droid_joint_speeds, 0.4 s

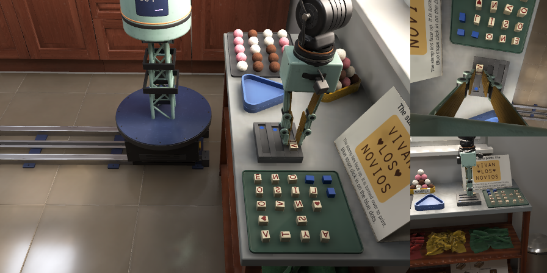R joints -30 60 84 -3 35 32, 817 433 51, 2 -3 -100, 0 -100 3, 24. Torso joints 231. Base. Camera 1583 189 751, -73 1 -68, 0 100 1

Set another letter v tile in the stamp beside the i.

[0.01, -0.03, -0.02, 0.01, 0.05, -0.07, 0.86, 0.000, 0.000, 0.000, 0.000]
